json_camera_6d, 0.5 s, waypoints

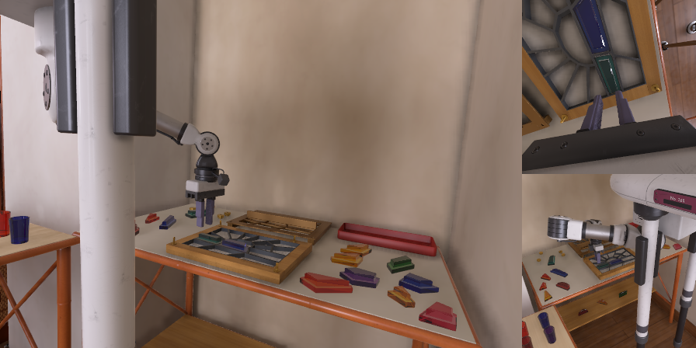R -162 136 839, -6 99 11, -56 5 -82, 24. Base. Camera 297, 6 -99 -10
{"arm": {"position": [-0.162, 0.136, 0.839], "rotation": [0.824, 0.108, -0.556, -0.563, 0.054, -0.825], "gripper": 0.024}, "base": [0.000, 0.000, 0.000]}

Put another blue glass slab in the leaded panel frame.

{"arm": {"position": [-0.253, 0.118, 0.940], "rotation": [0.375, 0.115, -0.920, -0.925, -0.020, -0.379], "gripper": 0.027}, "base": [0.000, 0.000, 0.000]}
